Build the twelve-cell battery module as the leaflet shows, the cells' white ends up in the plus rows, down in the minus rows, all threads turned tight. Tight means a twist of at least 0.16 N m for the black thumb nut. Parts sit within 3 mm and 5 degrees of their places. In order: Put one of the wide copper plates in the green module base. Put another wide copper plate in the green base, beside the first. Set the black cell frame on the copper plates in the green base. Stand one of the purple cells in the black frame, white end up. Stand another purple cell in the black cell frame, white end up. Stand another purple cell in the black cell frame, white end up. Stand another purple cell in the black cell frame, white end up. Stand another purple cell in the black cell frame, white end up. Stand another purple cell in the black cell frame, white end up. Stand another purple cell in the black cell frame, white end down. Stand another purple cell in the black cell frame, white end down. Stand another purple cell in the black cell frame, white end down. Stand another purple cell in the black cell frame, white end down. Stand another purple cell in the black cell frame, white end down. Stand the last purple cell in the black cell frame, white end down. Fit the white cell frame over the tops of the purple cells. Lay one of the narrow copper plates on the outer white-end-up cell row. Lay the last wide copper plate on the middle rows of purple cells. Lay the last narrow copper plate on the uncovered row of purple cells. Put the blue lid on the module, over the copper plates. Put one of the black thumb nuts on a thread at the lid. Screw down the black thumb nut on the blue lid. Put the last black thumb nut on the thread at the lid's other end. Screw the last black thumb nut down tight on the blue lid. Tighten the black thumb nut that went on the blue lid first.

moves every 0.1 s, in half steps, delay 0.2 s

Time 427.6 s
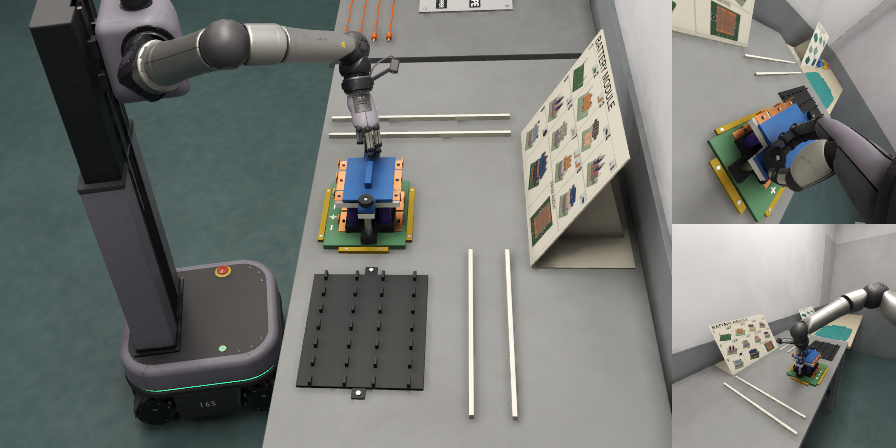C542 R492787625500600500525500403021t508522604i520556605m505555605r491536547e429712609

R503498503
R501498502500498500500t504511498i499495499m500496499
R501498502500496500500t500501500i500499500m500499500
R501498502500488500500t500499500i500501500m500501500
R500498503500478500500t501498500i500503500m500503500
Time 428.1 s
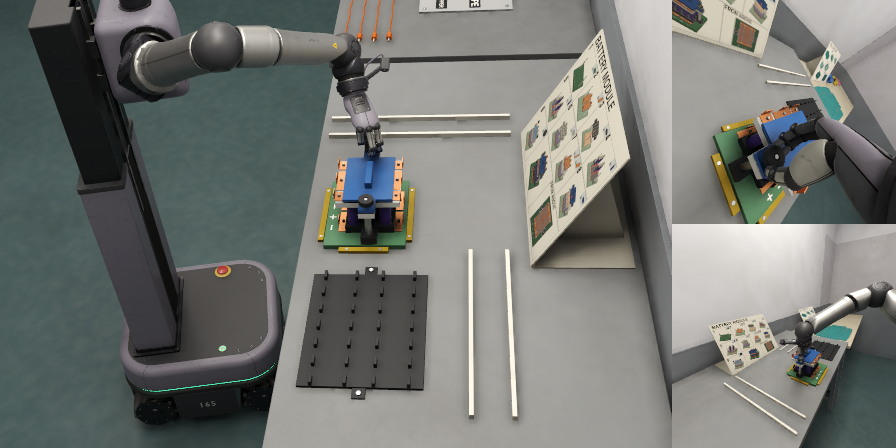C542 R492787624500600500530500404022t510521604i520556605m505555605r491536547e428712608

R500498503500456500500t501497500i500504500m500504500
R500498503500424500500t502496500i500505500m500506500r500499502e453514445
R498500501500396500500t502497500i500503500r500499504
R498500501502382499500t502499500r500498506
R497498503502378499500r500499505
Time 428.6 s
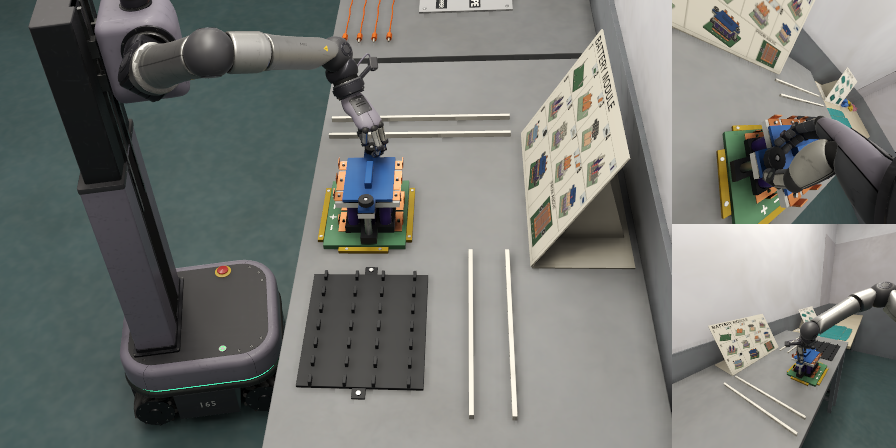C542 R493787625499600500565501424033t511516605i520562605m505561605r491535549e421714600

R497498503499376498500r500500504e424564426
R498498504499378498500r500500503
R498500501499384498500
R501500502500390497500
R501498502500394497500
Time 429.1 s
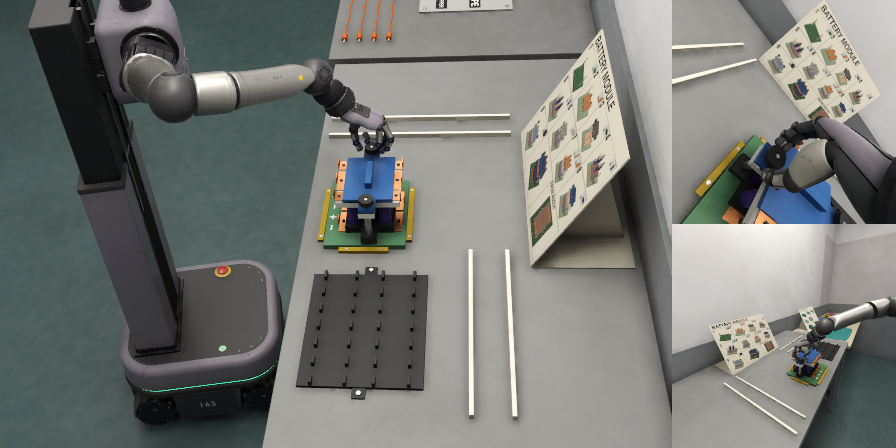C542 R492787625499600500600501503033t512516604i520562605m505562605r492534555e406725586

R501498502500394497500e509542492
R500498500499392498500
R498500501500388500500
R500498503502396499500
R500496506502416499500
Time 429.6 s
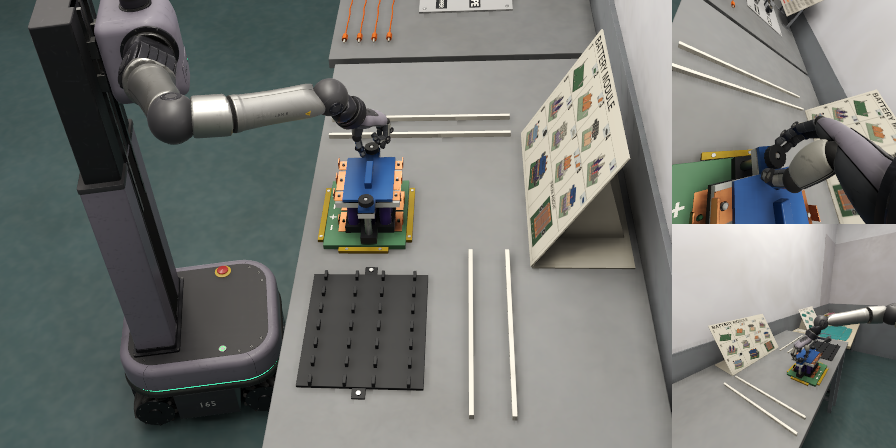C542 R492787624499600500568501573033t512516604i520562605m505562605r492534555e409732585

R500496506502446499500
R498498504
R498498501500490500500
hold
R498498501
